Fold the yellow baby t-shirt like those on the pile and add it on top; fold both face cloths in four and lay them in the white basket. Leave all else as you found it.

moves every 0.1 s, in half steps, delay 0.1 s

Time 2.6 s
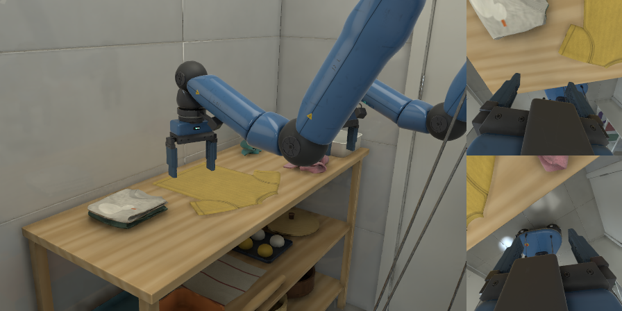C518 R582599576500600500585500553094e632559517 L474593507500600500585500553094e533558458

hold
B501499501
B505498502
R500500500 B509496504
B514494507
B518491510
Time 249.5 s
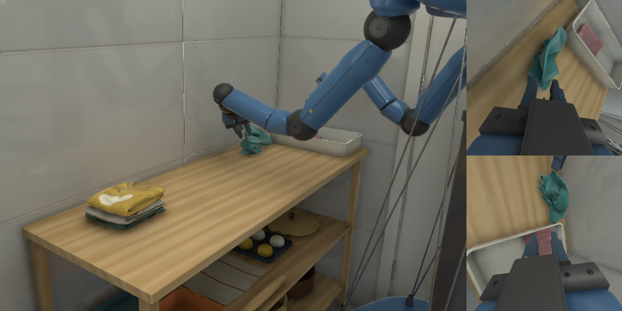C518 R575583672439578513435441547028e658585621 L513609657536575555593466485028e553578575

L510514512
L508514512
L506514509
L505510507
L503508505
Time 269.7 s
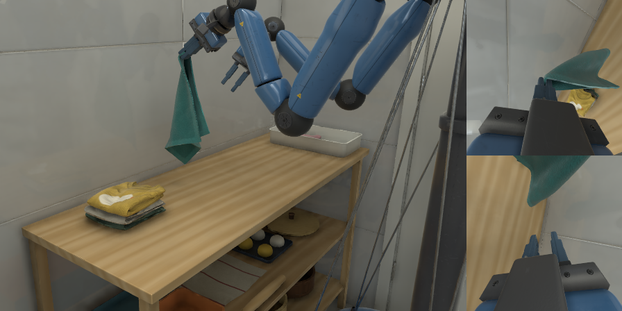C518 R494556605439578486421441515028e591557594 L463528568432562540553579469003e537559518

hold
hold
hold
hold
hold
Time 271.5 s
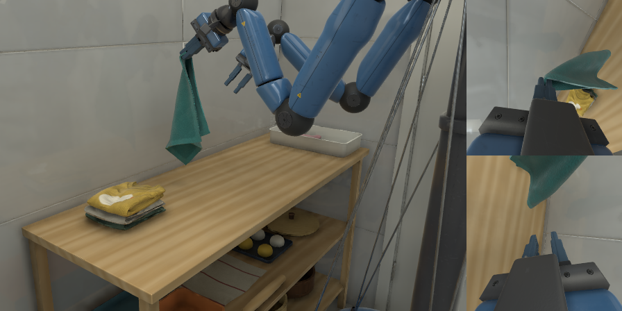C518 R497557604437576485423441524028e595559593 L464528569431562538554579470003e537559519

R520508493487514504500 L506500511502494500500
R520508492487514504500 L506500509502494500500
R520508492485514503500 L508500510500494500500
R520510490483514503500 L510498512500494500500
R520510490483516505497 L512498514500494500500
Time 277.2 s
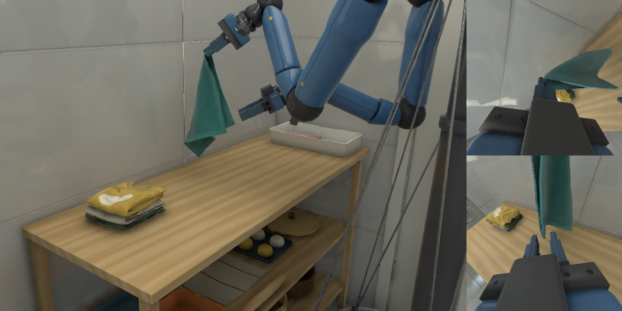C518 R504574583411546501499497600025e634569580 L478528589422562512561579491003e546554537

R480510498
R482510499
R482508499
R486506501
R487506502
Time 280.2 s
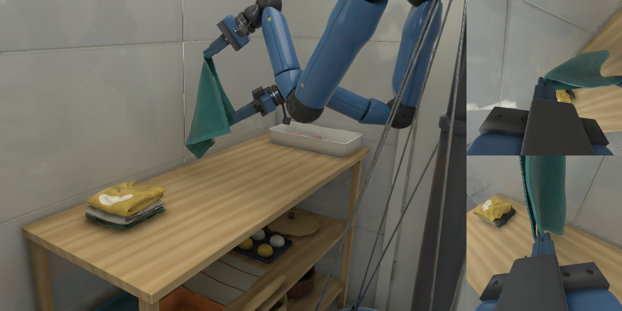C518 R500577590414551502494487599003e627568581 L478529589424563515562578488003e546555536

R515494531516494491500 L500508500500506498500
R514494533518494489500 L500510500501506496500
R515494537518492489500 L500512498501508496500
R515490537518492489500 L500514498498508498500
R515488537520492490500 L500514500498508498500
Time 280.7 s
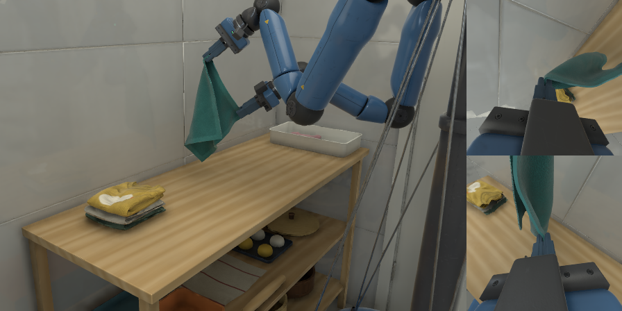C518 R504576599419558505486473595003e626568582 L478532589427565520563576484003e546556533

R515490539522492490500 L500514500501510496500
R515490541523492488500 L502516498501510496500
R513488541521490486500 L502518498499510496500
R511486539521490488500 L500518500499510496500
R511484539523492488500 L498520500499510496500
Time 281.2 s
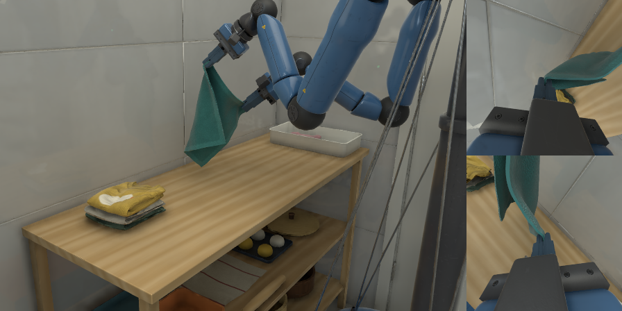C518 R508573610425565510474457587003e622568583 L478537589431567526563574477003e546558530

R511484537523492488500 L500522500499512496500
R509482536523490488500 L502522500499512496500
R508482536523490488500 L500520498501512496500
R506482536523492488500 L500522498499512496500
R504482531521492488500 L500524500499512496500
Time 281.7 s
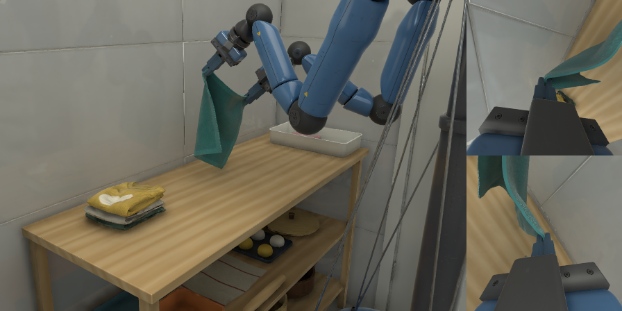C518 R511568620431571518462444573003e616567586 L478542589436570533563572470003e547560525

R505480529518492489500 L500524500499510496500
R503480529518492489500 L502524500499510496500
R503480527518492491500 L502522500498510498500
R504480523516494491500 L500520498500508498500
R502482521516494493500 L500520498501508496500
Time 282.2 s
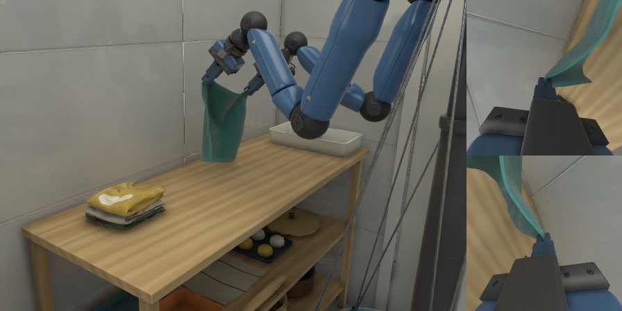C518 R512564628437573525451437561003e610565589 L478548589442572537563569464003e547562521

R500482520514494492500 L500520500499508496500
R499484518514494492500 L500518500498508498500
R499484518514494492500 L500518500500506498500
R499486516511496494500 L500516500500506498500
R499486514509496494500 L500514498498506498500
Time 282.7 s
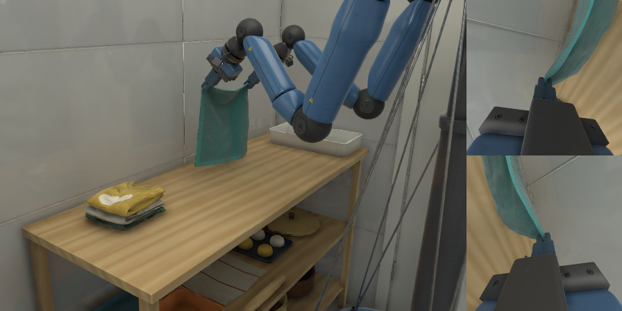C518 R512559634441574532442434548003e605564591 L478555589447574542562567459003e548563518

R501490508507496497500 L502510498
hold
hold
L500498500
hold
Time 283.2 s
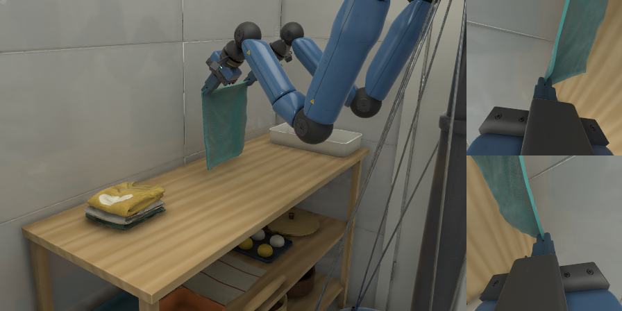C518 R512557636442574535440433543003e604563592 L478557589449575543561566457003e549563517

hold
hold
hold
hold
hold
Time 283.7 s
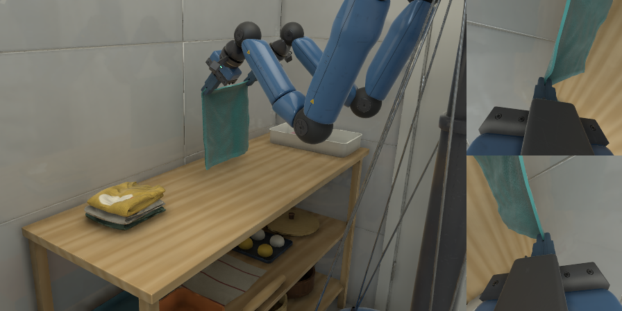C518 R512557636442574534440433543003e604563592 L478557589449575543561566457003e549563517

hold
hold
hold
hold
hold
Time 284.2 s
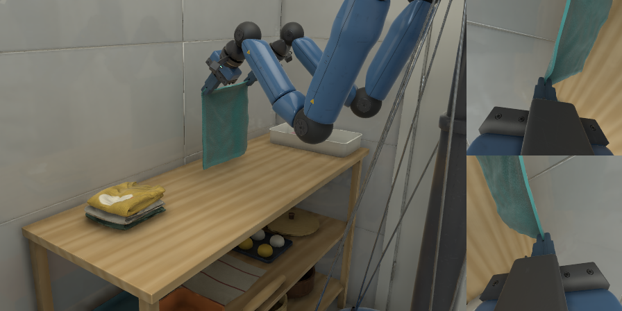C518 R512557636442574534440433543003e604563592 L478557589449575543561566457003e549563517

hold
hold
hold
hold
hold
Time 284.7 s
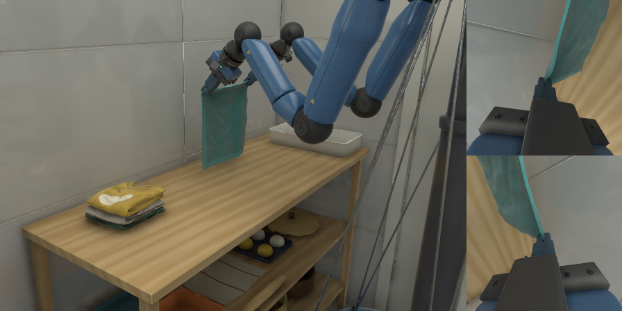C518 R512557636442574534440433543003e604563592 L478557589449575543561566457003e549563517

hold
hold
hold
hold
hold
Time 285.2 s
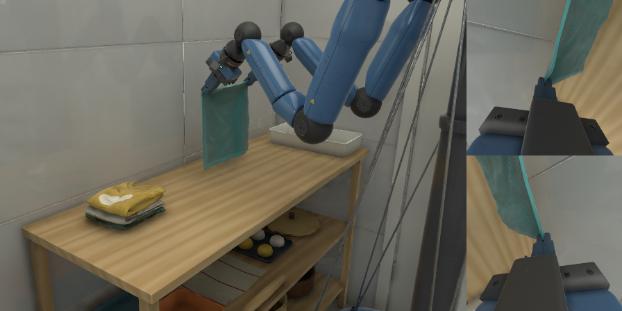C518 R512557636442574534440433543003e604563592 L478557589449575543561566457003e549563517

hold
hold
hold
hold
hold
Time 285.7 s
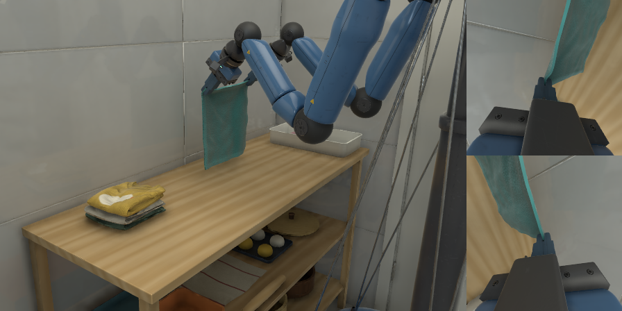C518 R512557636442574534440433543003e604563592 L478557589449575543561566457003e549563517

hold
hold
hold
hold
hold
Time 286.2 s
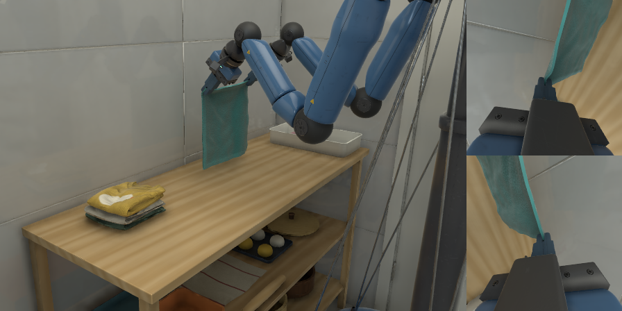C518 R512557636442574534440433543003e604563592 L478557589449575543561566457003e549563517

hold
hold
hold
hold
hold
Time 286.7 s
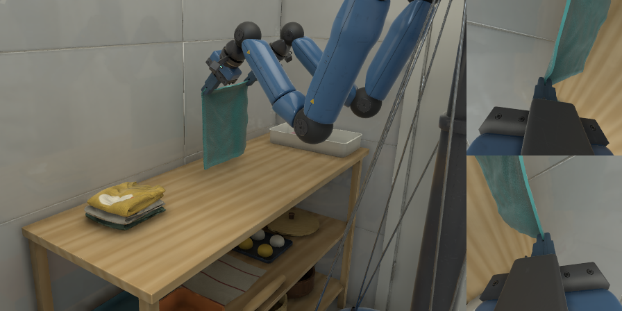C518 R512557636442574534440433543003e604563592 L478557589449575543561566457003e549563517

hold
hold
hold
hold
hold
hold
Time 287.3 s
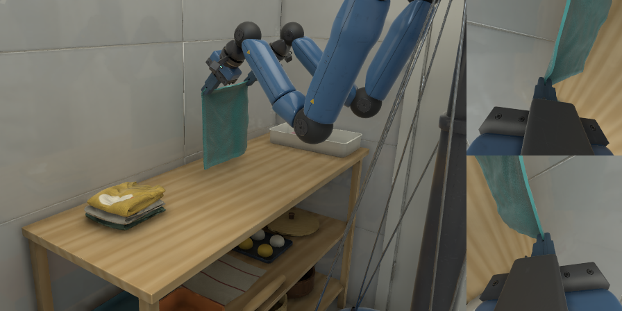C518 R512557636442574534440433543003e604563592 L478557589449575543561566457003e549563517

hold
hold
R500506498500500498500 L500506500
R500514498 L500514500
R500518498 L502518498
R502518498 L502516498
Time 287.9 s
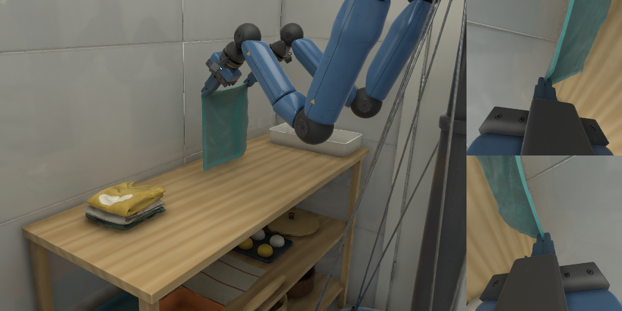C518 R512558636443574534440433543003e604563592 L478558589449575542561566457003e549564516

R502518498498500498500 L502518498
R503518496 L502520498498502500500
R505520497 L503522496
R505524497500500498500 L505522497
R509524494498500498500 L509522494498500498500
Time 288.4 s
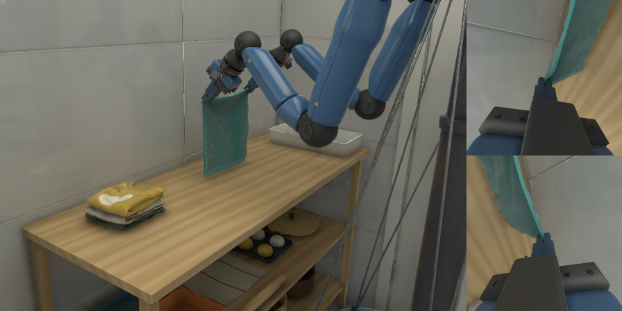C518 R512564635444575534439434544003e607564591 L478564588449575542561566456003e551565513

R514524490498500498500 L514524490
R519524487499500496500 L519526487498500498500
R524526482499498496500 L524528482496500497500
R528528479497498495500 L528528479497500495500
R533530478496500497500 L533530478497500495500
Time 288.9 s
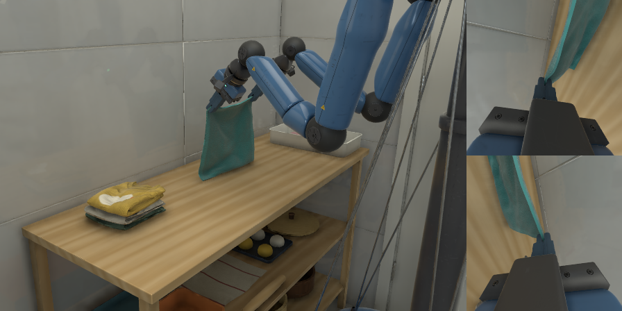C518 R516571632446577533437437545003e612566588 L483571585451577541562564455003e556566509

R535534476497500495500 L533534478497500495500
R535536476497500493500 L533536476495500495500
R535538474495500493500 L535540474495500493500
R535540474495500493500 L538542472495500493500
R537540474495500493500 L538540472495502493500
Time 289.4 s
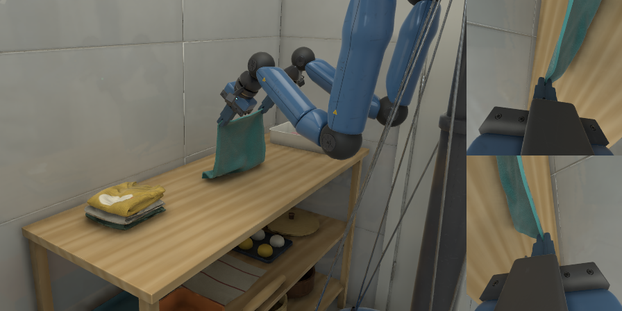C518 R526580626449581530434441547003e623568584 L492581579454580538566559453003e563568500

R537538474495500495500 L535536474495502493500
R533534476495500495500 L533534478495500493500
R531530477495500493500 L530530479495500493500
R528528479495500493500 L528528479495500495500
R526526480495500493500 L526526480495500495500
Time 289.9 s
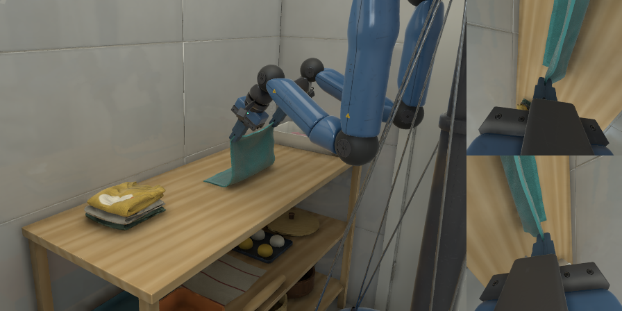C518 R535590619454585527431447549003e633569580 L501590572460585535569553451003e570569492

R523522484497500493500 L523524484497500493500
R521520486497500495500 L521522486497500493500
R519518485497500495500 L519518485497500495500
R519518487497500495500 L519516487497500495500
R516516489497500495500 L516516489497500495500
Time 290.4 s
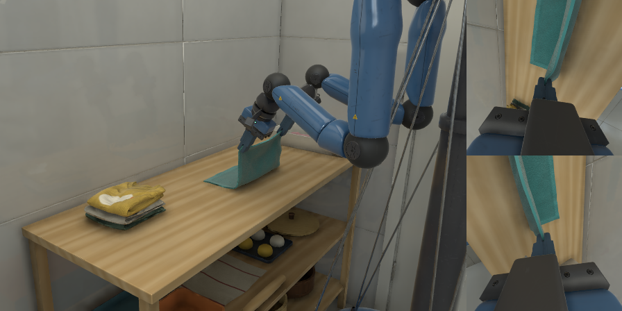C518 R541597614458588524429452551003e639568578 L507597568464587532571548449003e574568487

R516514489497500495500 L516514489497500495500
R514512488497500495500 L514512488496500497500
R512510490496500497500 L512510490496500497500
R507506493 L507506495
R504502499
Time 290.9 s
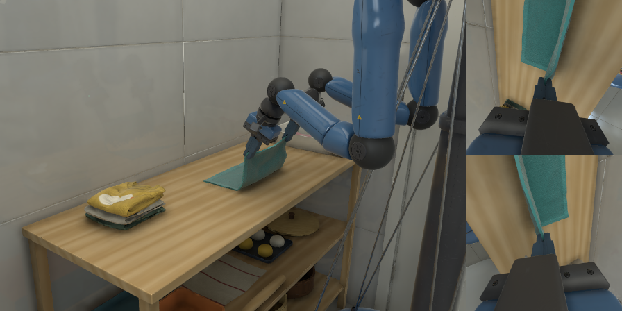C518 R545600612462590521427456553003e642568577 L511601565467589530573545448003e576568484

hold
L500500500
hold
hold
hold
hold
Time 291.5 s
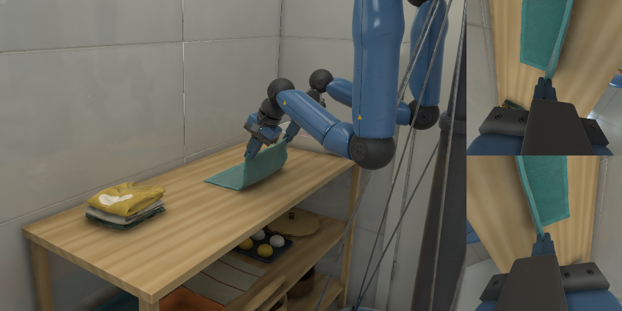C518 R546601611462590521427456553003e643568577 L512601564467590530573544448003e576568484

hold
hold
hold
hold
R491500506499500496500 L493500505498500498500
R484500511497498493500 L486500510497500493500
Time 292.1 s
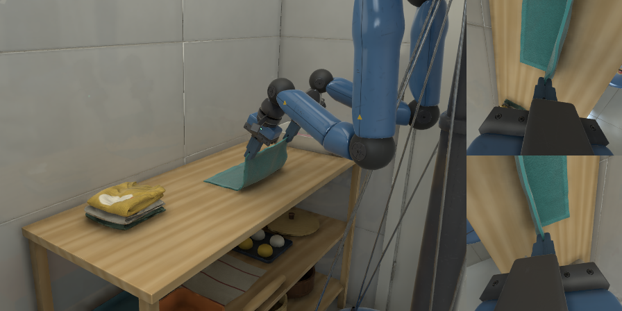C518 R546601611462590521427457553003e643568577 L512601564467590529573544448003e576568484

R479500514495498493500 L482502511495500493500
R479502516495500495500 L481502513495500493500
R476502518495500493500 L481504513495500493500
R476504518495500493500 L479502514495500493500
R474504520495500493500 L477502516496500491500
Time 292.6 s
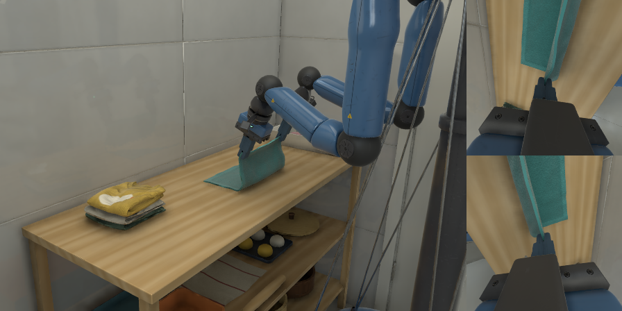C518 R540601616467593517424463554003e633569580 L506602568473593526575537446003e571569491

R474506520496500491500 L475504516494500491500
R472506521494500491500 L472508519492498490500
R467510522492500490500 L470510521492498490500
R465514526492500488500 L467514522492500488500
R465520526492500486500 L465520524492500486500
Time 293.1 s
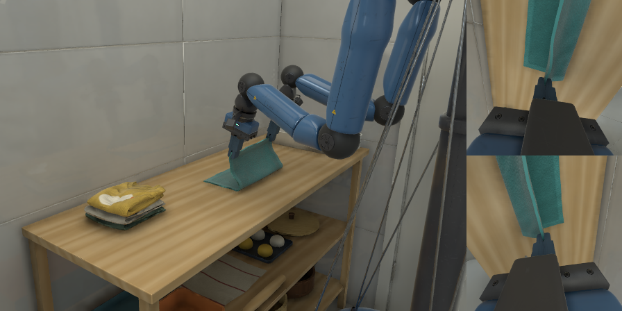C518 R532604622475596511421474556003e619568585 L499604573481596520579527445003e562568502

R465526526490500486500 L463526526490500486500
R465532526490500486500 L465532526490500488500
R467534524490500488500 L467532524490500488500
R470532521490500488500 L469532523490500486500
R474532520492500488500 L472532519490500486500
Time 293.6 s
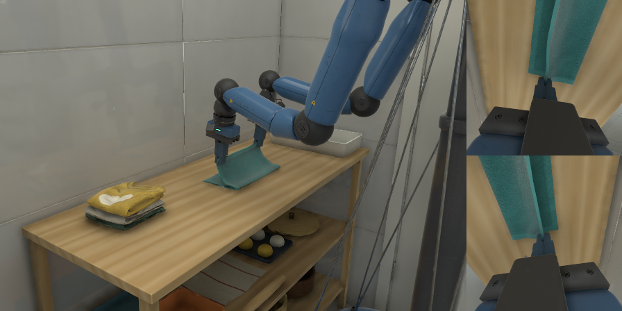C518 R522612629488599502419489557003e603563594 L489612580494599511581511443003e549564515

R476532518492500488500 L477532516492500488500
R481528513492500488500 L481530513492500488500
R484524511492500488500 L484526511492500488500
R488522508494500491500 L488520508493500493500
R493516505495500493500 L493516505497500495500
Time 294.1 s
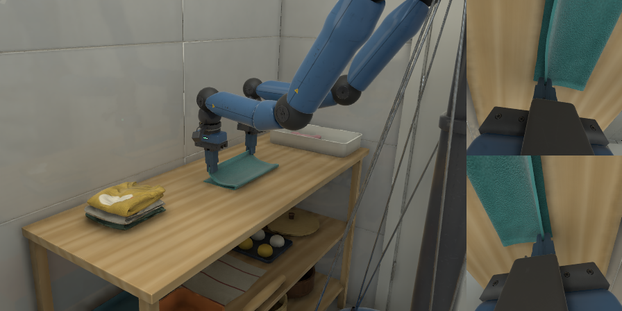C518 R516620633499600494418503558003e590555601 L483620584506600503582497442003e537557525

R497512504497500495500 L495512503497500495500
R498510502 L498510502
R498510502498500498500 L498508502498500498500
R498506502498500498500 L500508502498500498500
R498504502498500498500 L498506502498500498500
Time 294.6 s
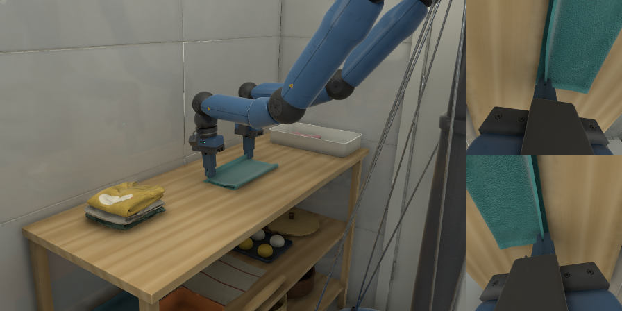C518 R515624634503600492418507557003e584551604 L482624585509600500582493443003e533554529

R500506500498500498500 L500504502498500498500
R500502500498500498500 L500502500498500498500
hold
hold
hold
R502498500500502500537 L500498500500500500537
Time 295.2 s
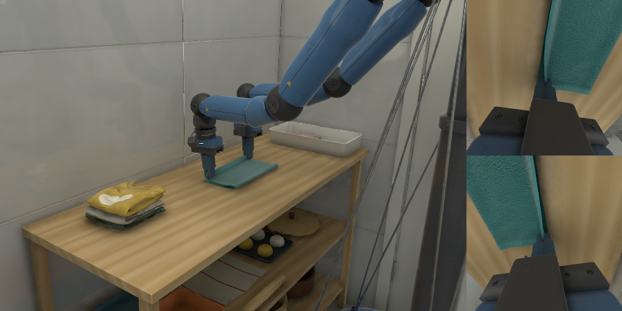C518 R515625634504599491419509557003e583550605 L482625585510599499581491443003e532552530

R500496500 L500496500
L500496500
L500496500
R500498500
R500496500500500500509 L498496500500502500512
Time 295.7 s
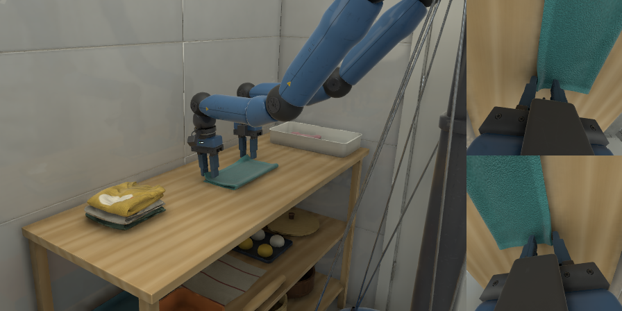C518 R515624634504599491419509558040e583550605 L482624585510599499581491443038e532552530

R500492500502500502500 L500492500
R500488500501500504503 L500486500502500502503
R500480500501500504500 L500480500503500505500
R500476500504500503504 L502476500503500505504
R502472500504500503500 L502472500503500505500
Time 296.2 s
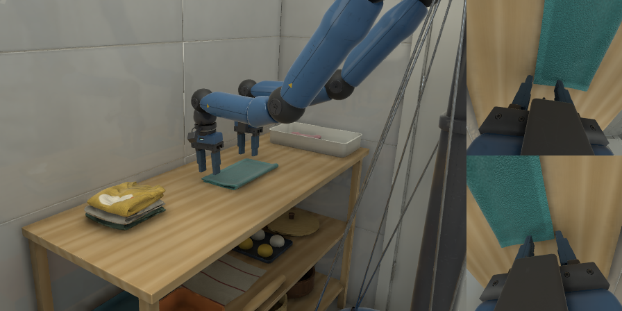C518 R515621634502600492419506558051e585551604 L482621585508600501581494442050e533553529

R500470500503500505500 L500472500503500505500
R502468498503500505500 L500470498503500505500
R505468497505500507500 L502466498505500507500
R507464495505500507500 L507464495505500507500
R510462492505500507500 L509460494505500507500
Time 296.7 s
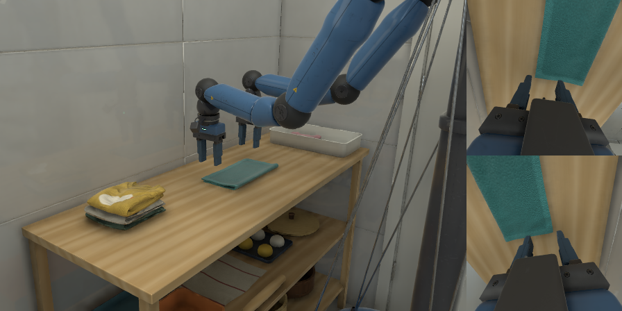C518 R515612634496600496419499558051e589555601 L482612585503600505581501442050e536556526

R510456492505500507500 L512458492505500507500
R512454490505500507500 L512456490505500507500
R514452490505500507500 L514452488505500507500
R514456490505500507500 L514452490505500507500
R509472494 L509472494
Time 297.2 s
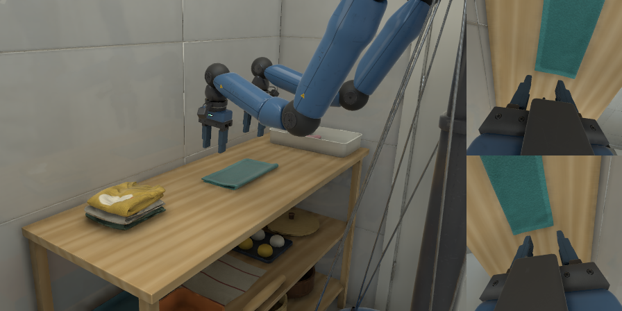C518 R519600631489599501419491558051e595559598 L485600582496599510581509442050e542560521

hold
L500500500
hold
hold
hold
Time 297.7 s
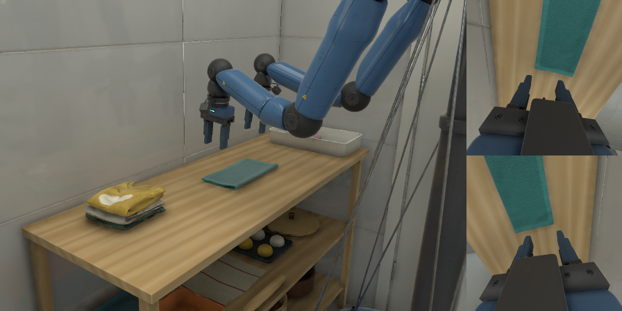C518 R519598631489599501419490558051e596559597 L486598582495599510581510442050e543560520

B499502498
B497508492
B493516483
B489524475
R499496494 B486531468
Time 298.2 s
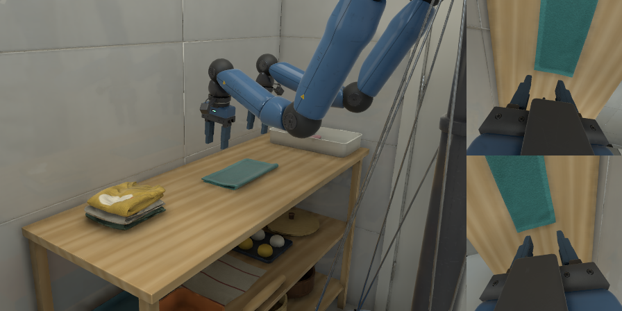C518 R522598630489599501421490561051e597559594 L487598583495599510579510439050e542560519

B484537461
B482542455
B481545452
B480546450
B481546450
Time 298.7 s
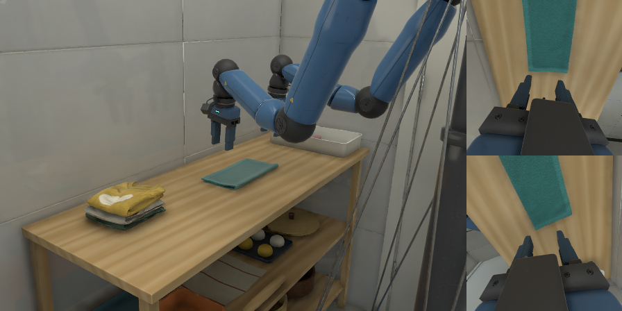C518 R534598620489599504432490573051e602559574 L492597579497599511568510427050e536560508

B481545452
B482543455
B484538458
B486533464
B489526472
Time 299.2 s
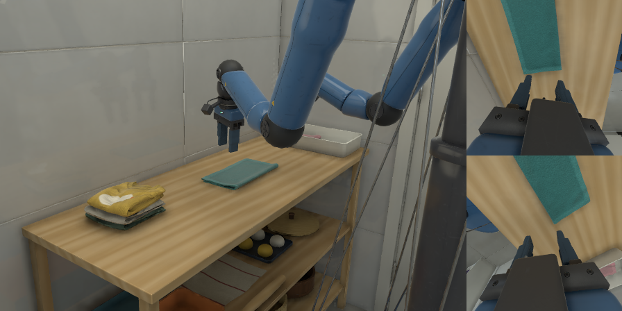C518 R545597608490599506446490583051e604559551 L496597575499599512554510417050e527560498

B492518480
B495510488
R504500503500500500500
R504500503
hold
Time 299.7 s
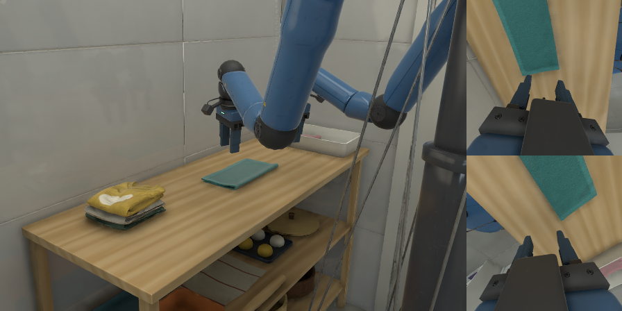C518 R548597605490599506450490586051e604559542 L497597574499599512550510414050e523560495

hold
hold
hold
R496496497500506502500 L497498506500504502500
R494496499499510504500 L497496514499510504500
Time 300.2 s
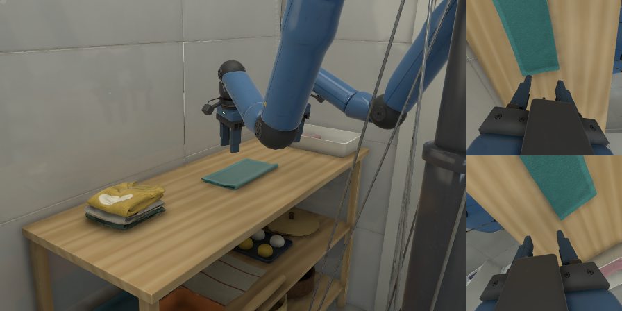C518 R547597605490599506451490586051e604559543 L497598574499599511549510414050e524560495

R494496501499512504500 L496494520499512504500
R492496501499512504500 L496494520497512504500
R490494500501514506500 L494496519497512504500
R490494498501514506500 L494494519499514504500
R489494496499516506500 L496494520499516504500
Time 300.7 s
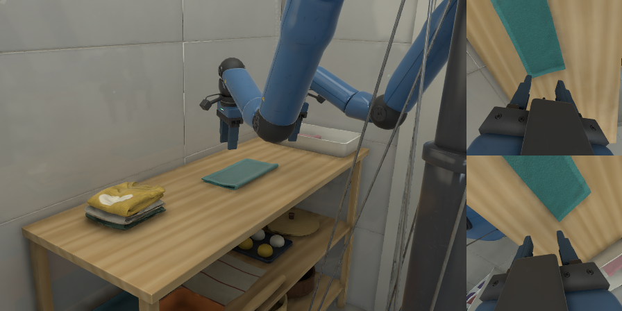C518 R545596605486599508462488592051e604559542 L496596580497599510539510408050e522558500

R489494496499516506500 L496494522499516504500
R486494497499518506500 L496494524497516506500
R484496497499518508500 L495494526497518506500
R484496497501520508500 L495494526499518506500
R485496495501522508500 L497496526499520506500
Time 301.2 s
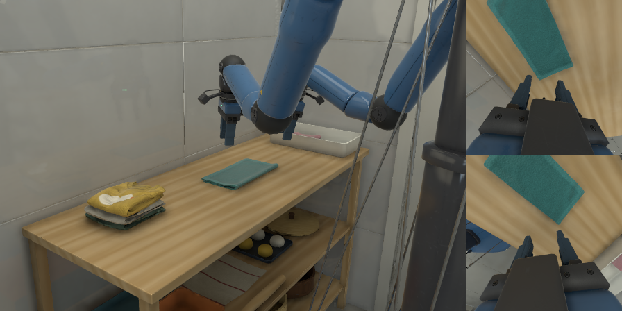C518 R541595604481598509479487597051e604560542 L495595586494599509523510403050e521554506

R483494495501522508500 L499496526497522506500
R481496494499522508500 L499494526499522508500
R481498494498524510500 L501496527499522508500
R479498494498524510500 L501498527497522506500
R479498494497524506500 L503500525496524501500
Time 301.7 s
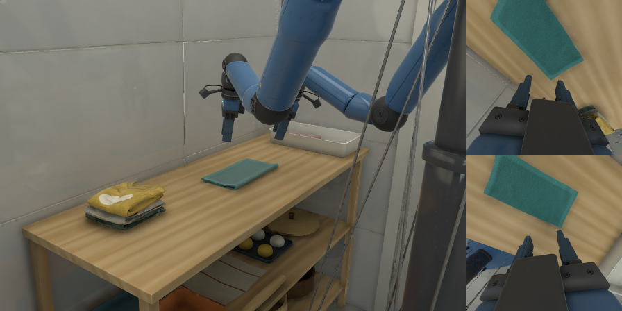C518 R536594603476596513502487599051e604560540 L494594593490599508502508400050e521550512

R479498494497524504500 L505498525496526497500
R479498492495524503500 L506498523497526495500
R478500490494524501500 L504500523497524495500
R479500492496522501500 L504500521494524497500
R479500492496522501500 L504500521494524497500
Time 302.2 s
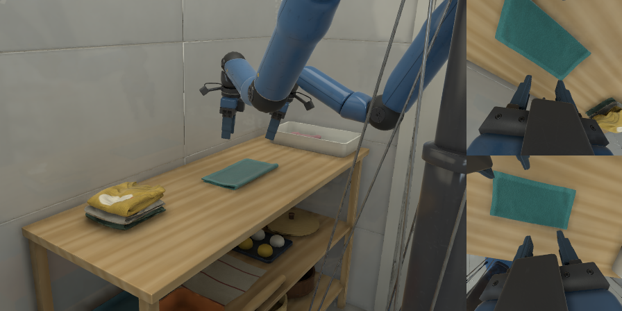C518 R530594600477596515525491596051e601559539 L496594600494600506479504402050e520544519

R479500490495520503500 L507500520497522495500
R481502490495518503500 L507500518497522495500
R481502490496518501500 L507500518496520497500
R481500490496518501500 L505500515496518497500
R483500493496516501500 L506500513496518497500
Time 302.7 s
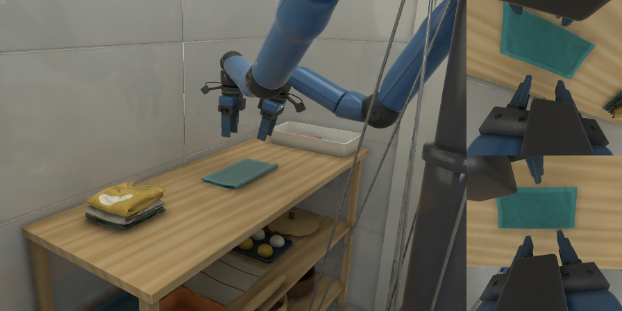C518 R525594598478596515543495590051e598558540 L497595605498600502459501409050e519537526

R483500493498514502500 L506500513498516498500
R485502493498514502500 L506500511498514498500
R487502492498514502500 L506500509498514498500
R487502494498512502500 L506502509496514497500
R487502494498510502500 L506502509496512497500
